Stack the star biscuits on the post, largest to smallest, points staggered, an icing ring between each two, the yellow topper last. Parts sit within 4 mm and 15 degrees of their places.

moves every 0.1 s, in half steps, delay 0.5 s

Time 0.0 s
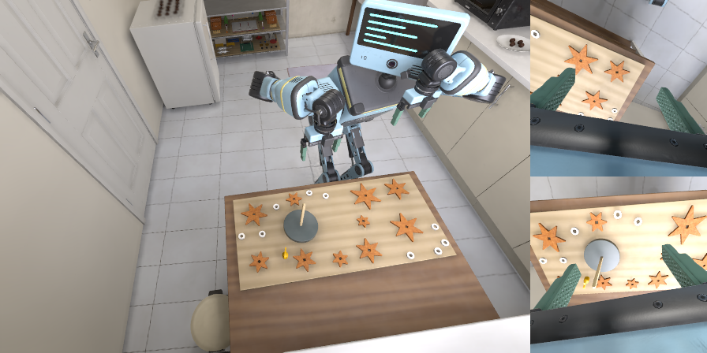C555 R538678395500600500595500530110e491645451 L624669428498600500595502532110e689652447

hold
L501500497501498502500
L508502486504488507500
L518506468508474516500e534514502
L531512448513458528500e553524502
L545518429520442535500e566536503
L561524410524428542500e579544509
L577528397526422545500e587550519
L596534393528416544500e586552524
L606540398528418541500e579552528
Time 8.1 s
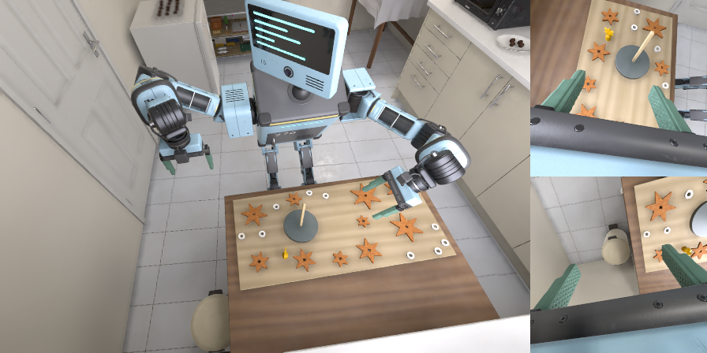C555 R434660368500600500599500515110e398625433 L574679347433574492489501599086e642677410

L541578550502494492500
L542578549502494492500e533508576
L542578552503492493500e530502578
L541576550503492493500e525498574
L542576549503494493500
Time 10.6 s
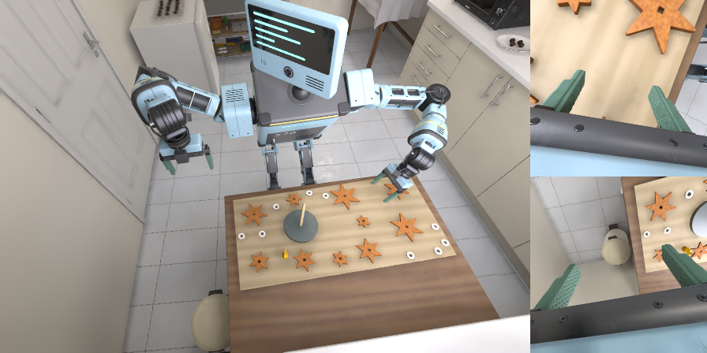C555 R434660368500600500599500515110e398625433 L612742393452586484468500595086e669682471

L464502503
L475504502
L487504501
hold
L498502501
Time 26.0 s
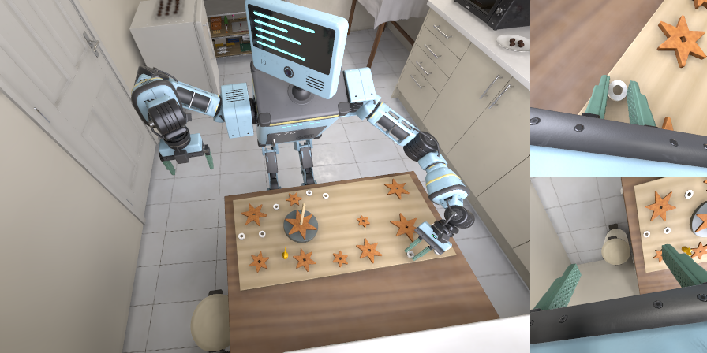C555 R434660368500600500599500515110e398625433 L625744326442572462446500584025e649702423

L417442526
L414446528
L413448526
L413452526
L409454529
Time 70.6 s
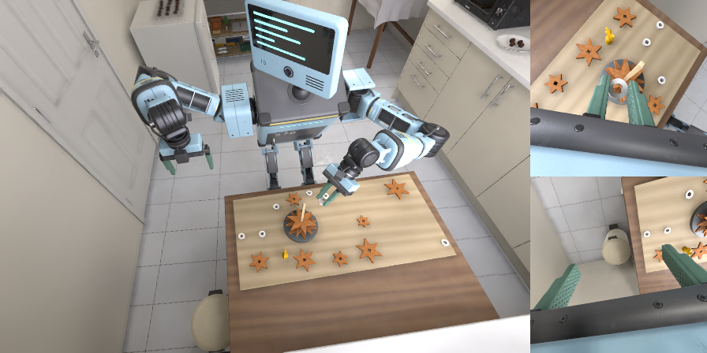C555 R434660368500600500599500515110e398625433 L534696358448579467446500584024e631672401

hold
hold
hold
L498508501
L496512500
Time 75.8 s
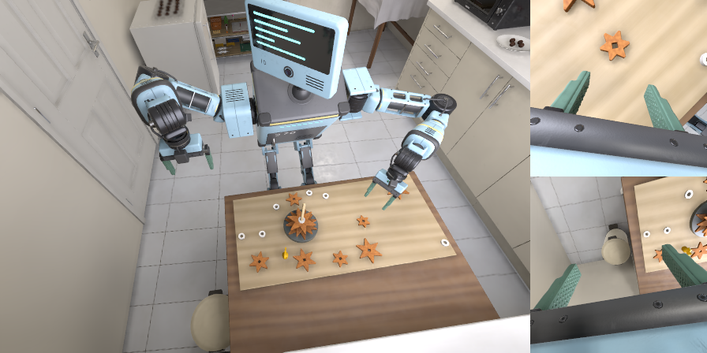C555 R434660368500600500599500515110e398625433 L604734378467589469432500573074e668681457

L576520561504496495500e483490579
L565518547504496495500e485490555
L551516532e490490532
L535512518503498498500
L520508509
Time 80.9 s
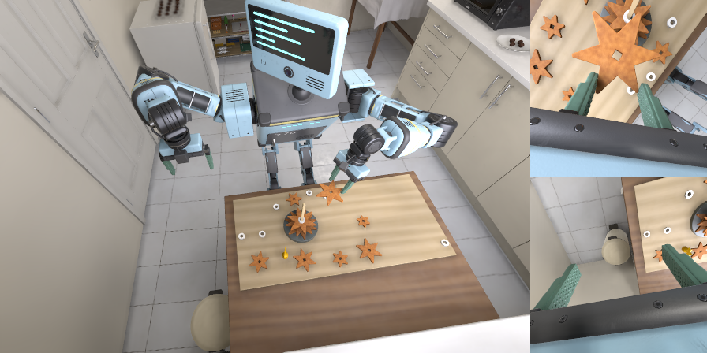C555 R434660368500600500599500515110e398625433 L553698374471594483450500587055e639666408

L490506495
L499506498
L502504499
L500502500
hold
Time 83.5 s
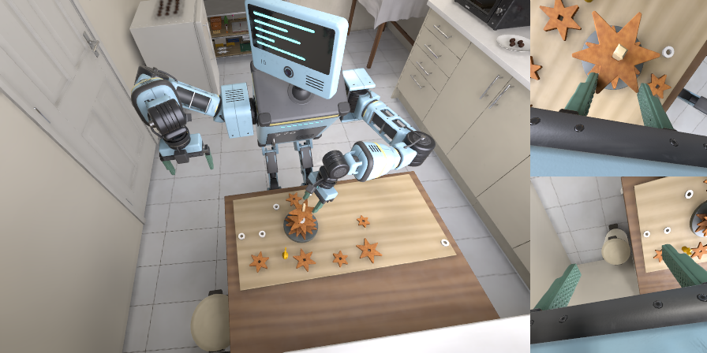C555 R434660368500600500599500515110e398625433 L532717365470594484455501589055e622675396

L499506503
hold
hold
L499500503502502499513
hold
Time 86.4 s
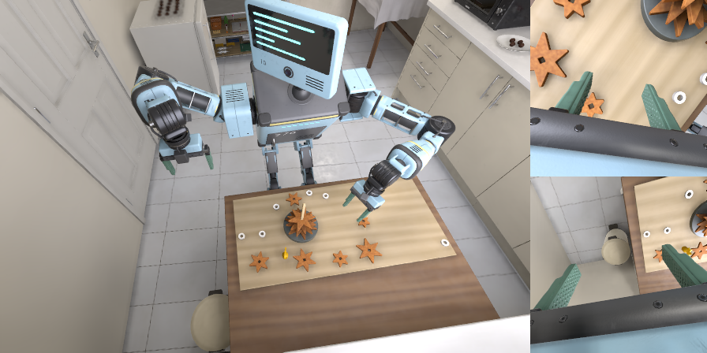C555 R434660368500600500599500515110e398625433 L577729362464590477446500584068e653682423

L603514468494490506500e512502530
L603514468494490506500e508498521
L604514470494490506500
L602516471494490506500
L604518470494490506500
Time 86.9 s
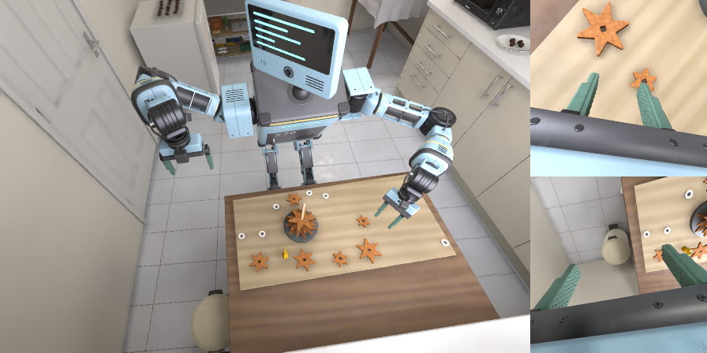C555 R434660368500600500599500515110e398625433 L609732353461587469438500579041e662685439

L601518470495490503500
L601520470495492503500
L596522473495492503500
L579520479495492503500
L561516485497494502500
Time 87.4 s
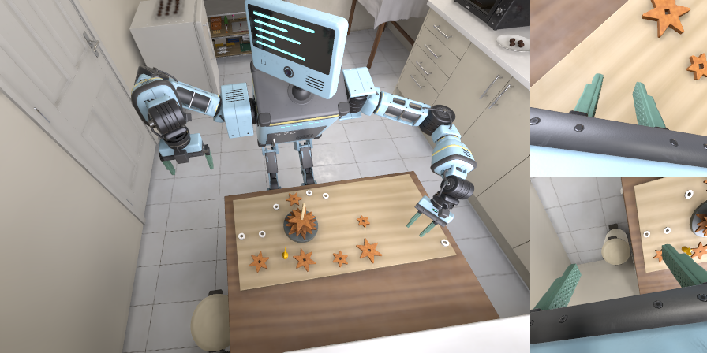C555 R434660368500600500599500515110e398625433 L638737344458582461431500573042e663686442

L539512490
L520508494
L511504498
L502500499500498500500
hold
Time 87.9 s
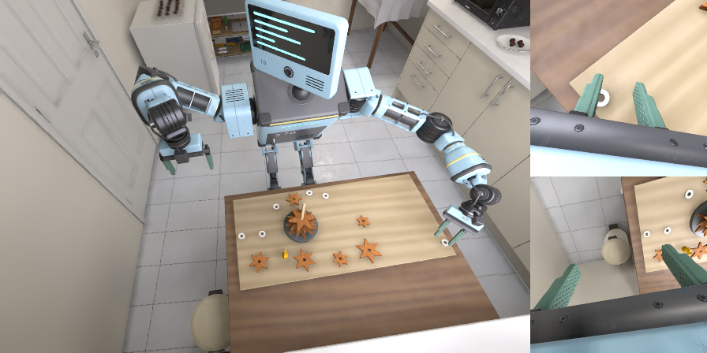C555 R434660368500600500599500515110e398625433 L660741338458579455427500568042e660690437

L500500500
L501502502
L501512502
L501522502
L501526502
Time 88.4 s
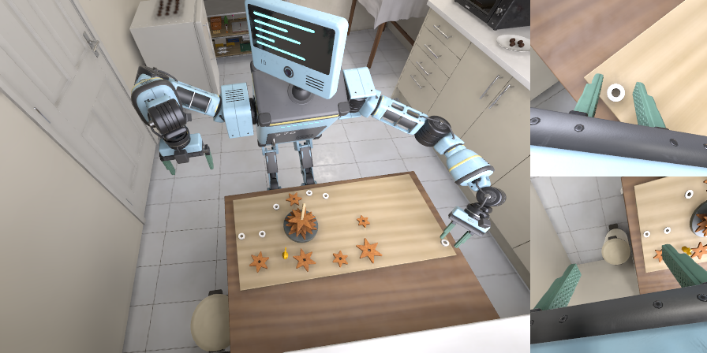C555 R434660368500600500599500515110e398625433 L664743337459579455426500567042e658691433

L501524502
L501518502
L500512500
hold
hold
L498504501500500500481
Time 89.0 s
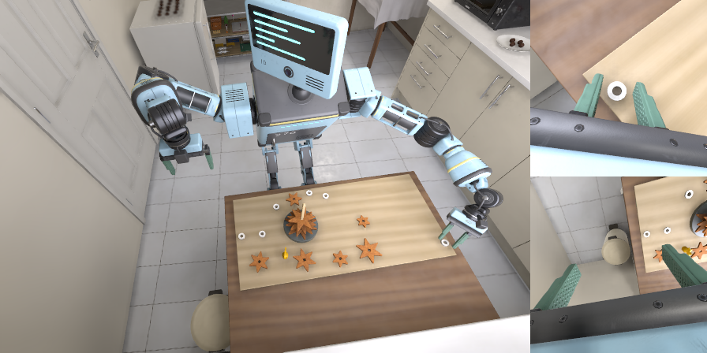C555 R434660368500600500599500515110e398625433 L664747338459579455426500567042e658693433

hold
hold
L498504501
hold
hold
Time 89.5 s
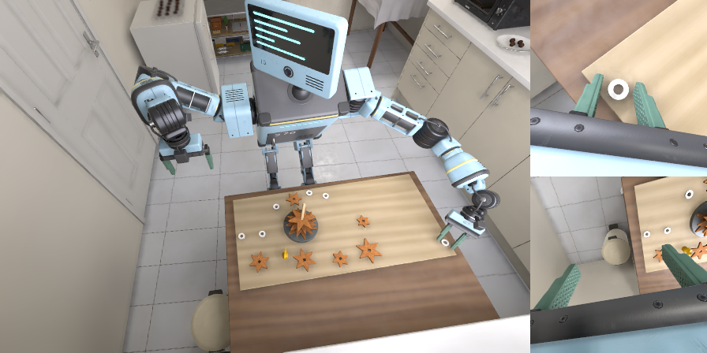C555 R434660368500600500599500515110e398625433 L665749338459579454426500567042e658694433

L496494500
L489482502
L481462503500502500500
L467448504e516470521
L448438507500504500500
L431434510
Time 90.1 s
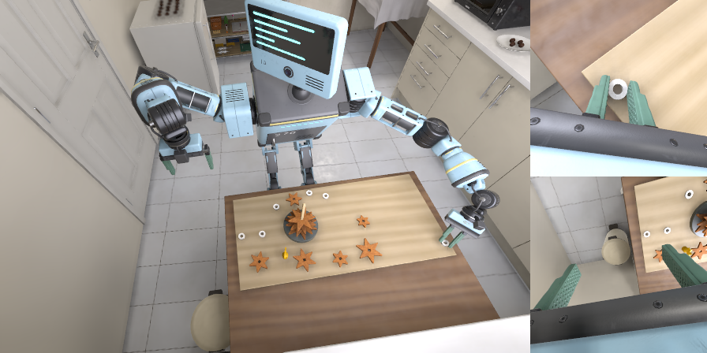C555 R434660368500600500599500515110e398625433 L664749338459579454426500567024e658694433

L420438512501506502500
L416442513501506502500
L413448512500506500500
L411452513500506500500
L410456514501506502500
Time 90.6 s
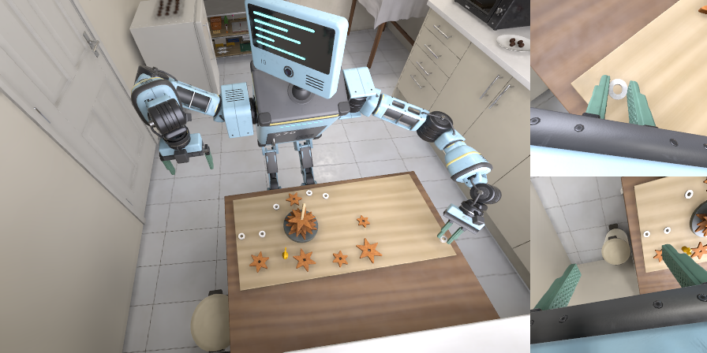C555 R434660368500600500599500515110e398625433 L657738339458579455427501568024e661688438

L409458512501506502500
L407460514500506500500
L404462513500506500500e495484484
L405464515500506500500e491480475
L405466515500506500500
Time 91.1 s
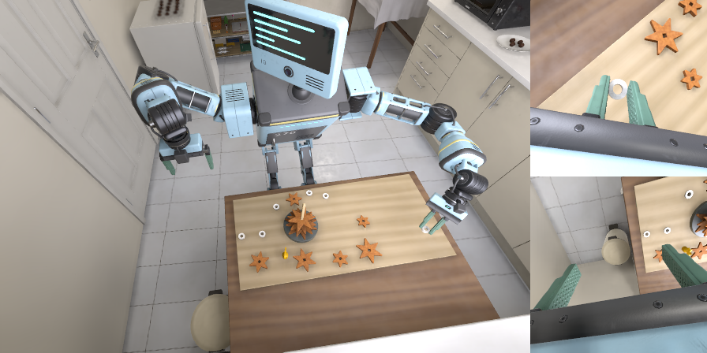C555 R434660368500600500599500515110e398625433 L633723342456579457430501572024e664683442

L404468513501506502500
L404470513501506502500
L403472514500506500500
L401474515500506500500
L401476515500506500500
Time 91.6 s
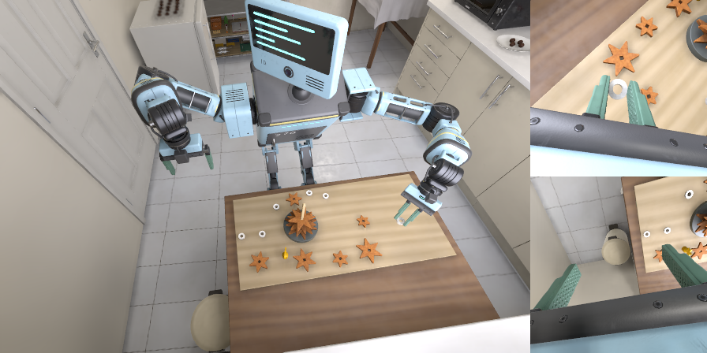C555 R434661368500600500599500515110e398626433 L605711347454579460434501575024e662679437

L403478514500506500500e464478450
L403480514498506501500
L403482514498506501500
L403488514501506502500
L401486515500504500500
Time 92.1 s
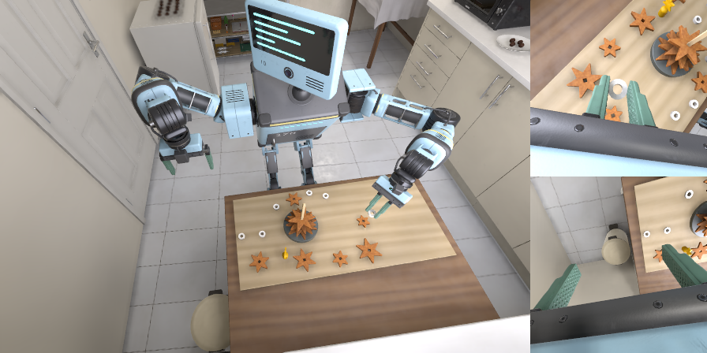C555 R434660368500600500599500515110e398626433 L580704350452579462438500579024e656676427

L399488516500504500500e438478447
L401492515500506500500e436480451
L418498512e438486458
L433500509e449492468
L453502508500502500500e466498479
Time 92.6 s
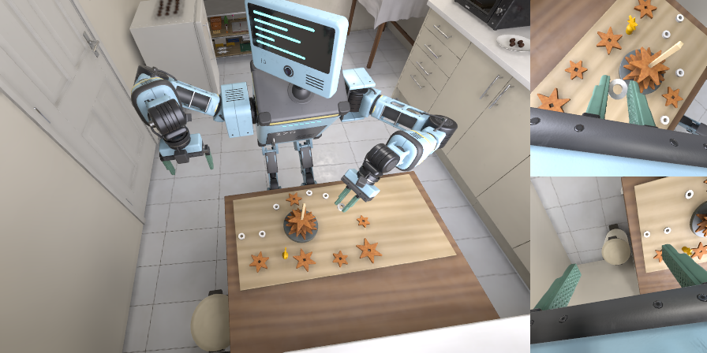C555 R434660368500600500599500515110e398625433 L553699354450579465443500582024e645672412

L473500505e482494490
L488504500
L497508499
hold
hold
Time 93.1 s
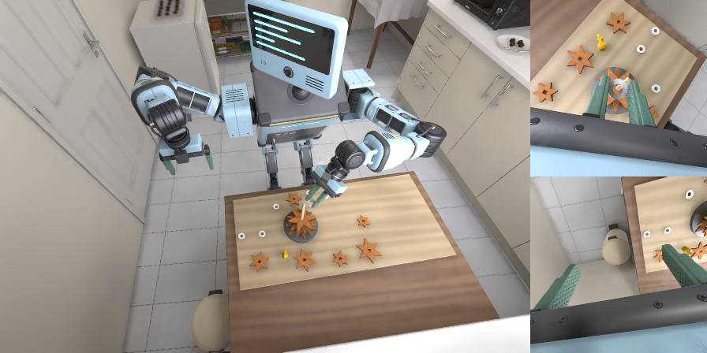C555 R434661368500600500599500515110e398625433 L528697357449579466445500584024e628668400

hold
L497504502
L494508501
L496510500
L500510500
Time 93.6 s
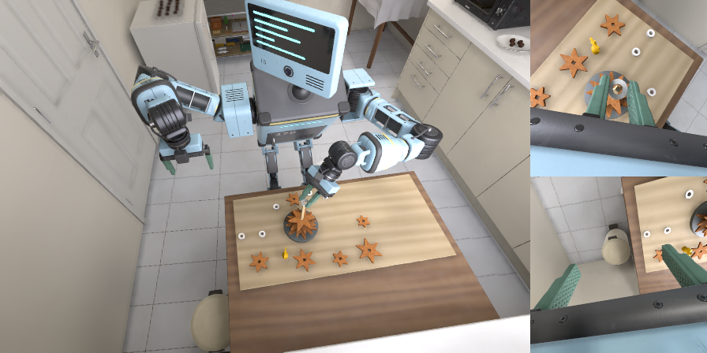C555 R434660368500600500599500515110e398625433 L525698358449579467446500584024e625667398

L500508500
L500508500
L500512500
L501518502
L501532502
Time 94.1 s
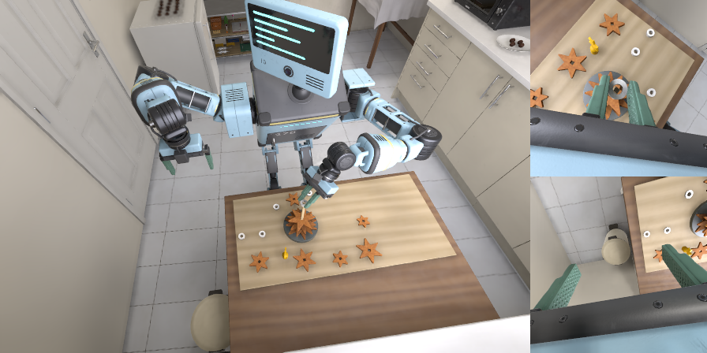C555 R434660368500600500599500515110e398625433 L524700358449579467446500584024e625668398

L500548500
L500560500
L500566500
L500572500
L500570500e501536502
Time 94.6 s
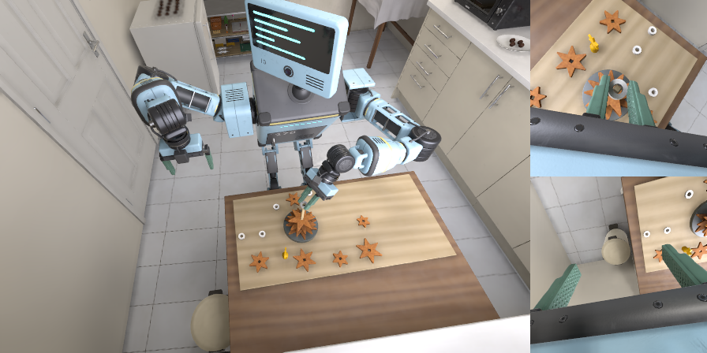C555 R434660368500600500599500515110e398625433 L524704358449579467446500584024e625670398

L501558502e501526502
L501542502
L500526500
L500512500
hold
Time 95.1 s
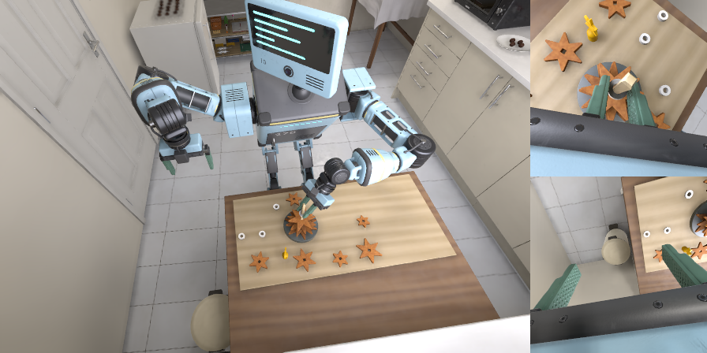C555 R434660368500600500599500515110e398625433 L524723358449579467446500584024e626681398

hold
L500502500500500500513
hold
hold
hold
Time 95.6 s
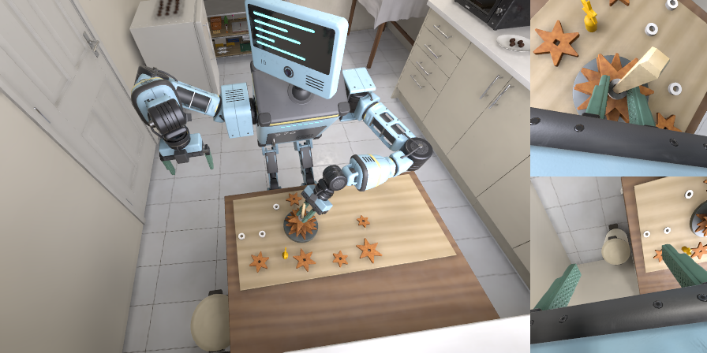C555 R434660368500600500599500515110e398625433 L524730358449579467446500584025e626685399

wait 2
L505492504
L513484509
L527472514500498500500
L543466516502494499532
L568478500504486495500
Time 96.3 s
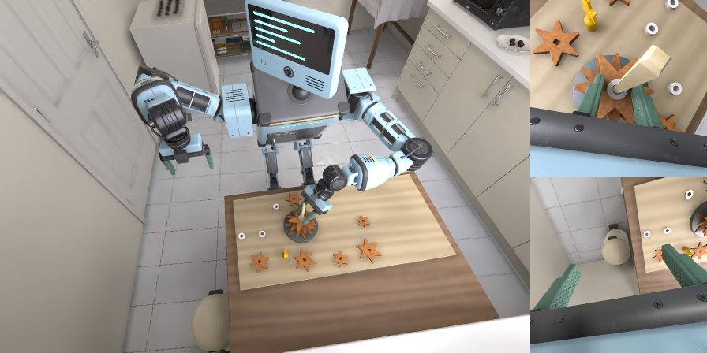C555 R434660368500600500599500515110e398625433 L524730358449579467446500584038e626685399

L587498481506476491500e542482530
L592510470508470490500e540484529
L589516468508470490500e533492526
L586522467509470492500e527500523
L582522470509470492500e523500521
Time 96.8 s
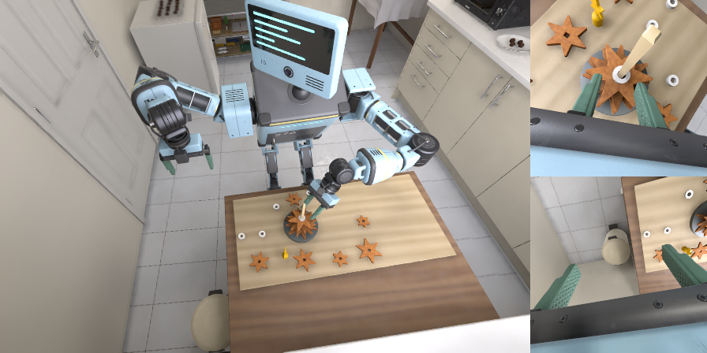C555 R434660368500600500599500515110e398625433 L532724361450580465443500582052e631682402

L581524471509470492500e518498517
L581526471509468492500
L581528468510468494500
L580530469510470494500
L582534472511470495500
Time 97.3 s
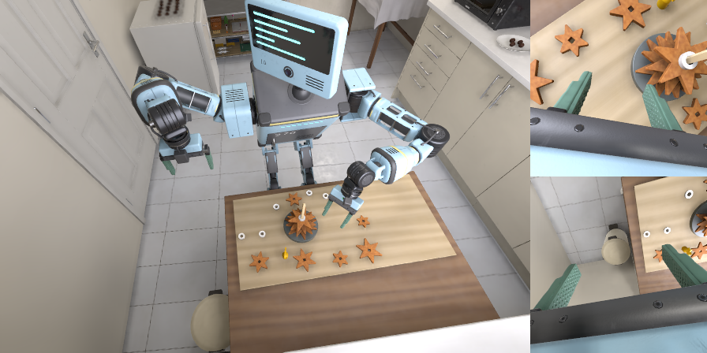C555 R434660368500600500599500515110e398625433 L556727353467586460423500563070e642679409

L580536473511472495500
L566532477510476496500
L550526483505482497500
L531518490503490498500e500500500
L517510497502494499500e500496500
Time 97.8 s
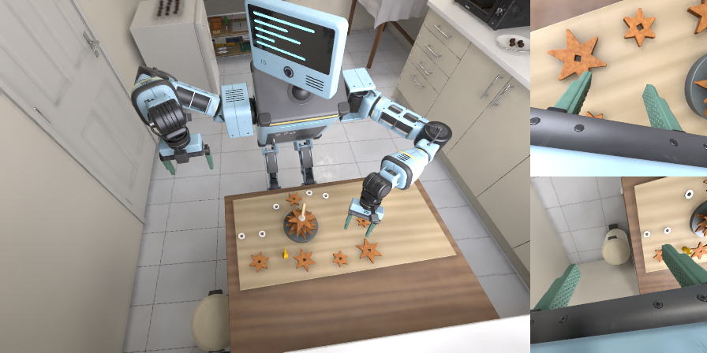C555 R434660368500600500599500515110e398625433 L581736344486592463406500535070e647681415

L506502499
L502502499
hold
hold
hold
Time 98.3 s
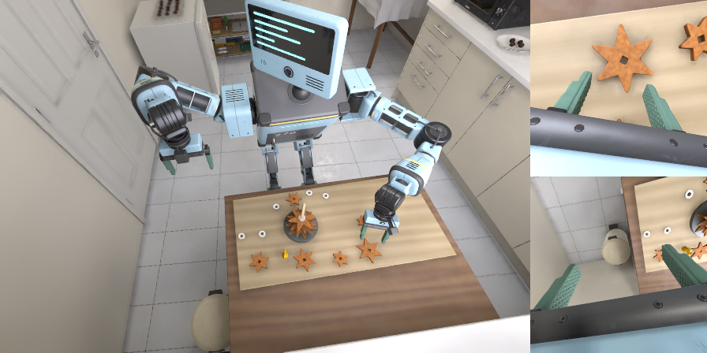C555 R434660368500600500599500515110e398625433 L593742340493594467402500521070e647683416

hold
hold
L498498501
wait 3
L502514499
L503526498
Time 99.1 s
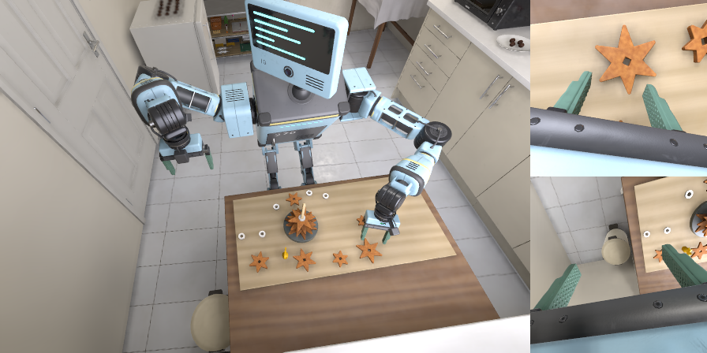C555 R434660368500600500599500515110e398625433 L594743340493594466402500521070e648682416

L503530498
L502526499
L502520499
L500514500
hold
L500502500
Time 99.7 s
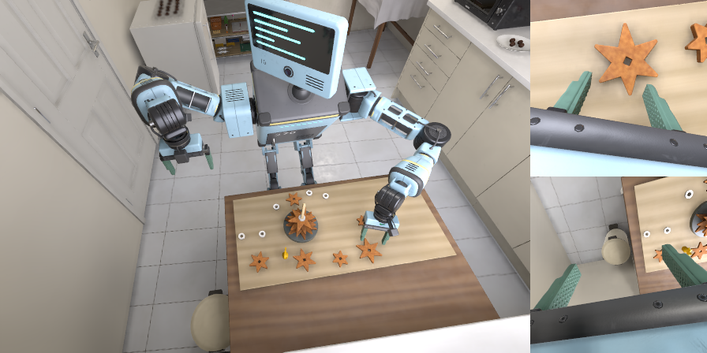C555 R434660368500600500599500515110e398625433 L594745339493594466402500521070e647684416

hold
L500502500500502500474
hold
hold
hold
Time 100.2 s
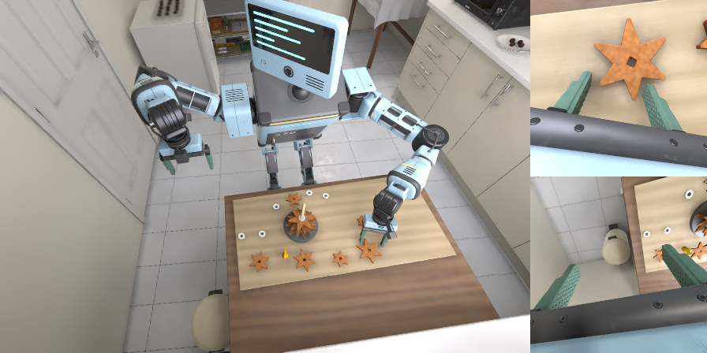C555 R434660368500600500599500515110e398625433 L594750339493594466402500521070e647686415

hold
hold
hold
hold
L500490500
L498476501
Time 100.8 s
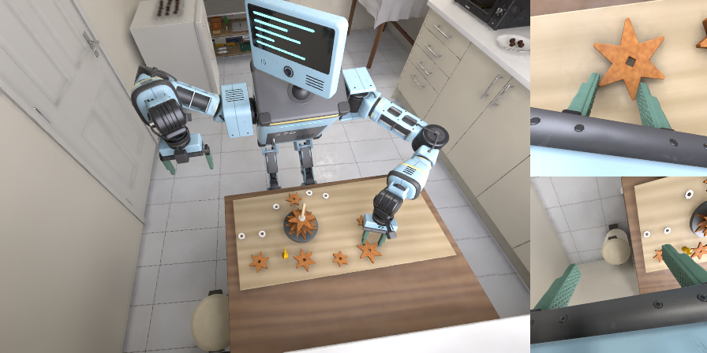C555 R434660368500600500599500515110e398625433 L594750339493594466402500522050e647686416

L494452501500506500500
L486434504500516500500
L474416507500526500500e500458496
L461406510501532502500
L452406514501534502500
L443410519502536499500
L437420520502536499500
L430426520500536500500
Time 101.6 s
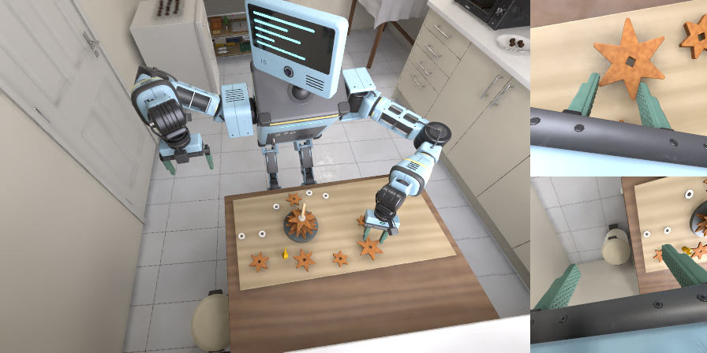C555 R434660368500600500599500515110e398625433 L593740340491594467404500527050e648682416

L427434522500536500500
L422440526500536500500e467466474
L417446529501536502500
L410452530501536502500
L406464531500536500500
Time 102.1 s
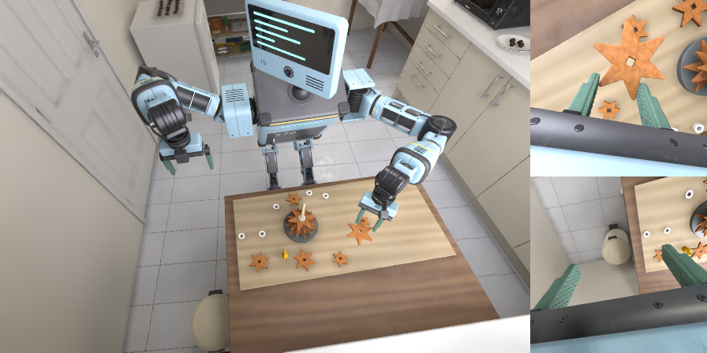C555 R434660368500600500599500515110e398625433 L579716344481594472418500557050e644671412

L404474532500534500500
L412488529501530502500
L429502523501522502500
L454510517500514500500
L475510509498508501500
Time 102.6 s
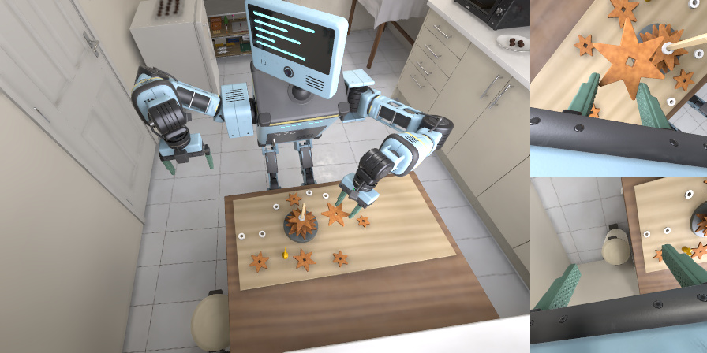C555 R434660368500600500599500515110e398625433 L556699352472594480442500582050e634663404

L489510505
L498510501
hold
hold
hold
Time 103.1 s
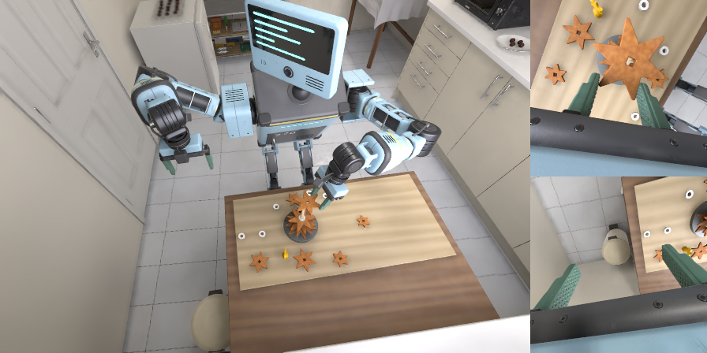C555 R434660368500600500599500515110e398625433 L535697359469594488464500593050e621662397

L497504502500502500500
L495508503
L497510502500502500500
L500508500
L500506500
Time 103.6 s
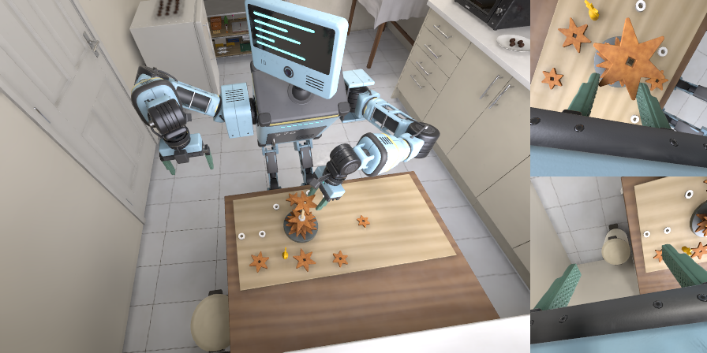C555 R434660368500600500599500515110e398625433 L534699359468594488465500594050e620663396

L500506500
L500504500
L500504500
L500512500e500498500
L500524500
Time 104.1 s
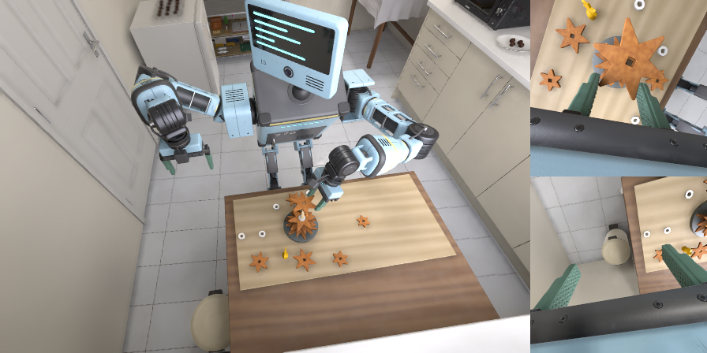C555 R434660368500600500599500515110e398625433 L533701360468594488467500594050e620664396

L500542500
L500558500
L500576500
L500584500
L499574503
